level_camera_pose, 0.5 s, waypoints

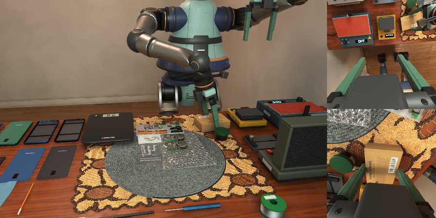R 179 410 834, 26 96 8, -30 0 96, 72. L 343 129 945, 0 100 0, -99 0 -14, 80. Camera 1186, 0 40 92, 100 -1 0
R545603458526596508470500596072 L586532486500600500401500486080

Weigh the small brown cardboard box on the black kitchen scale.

R544593458526596508470500596069
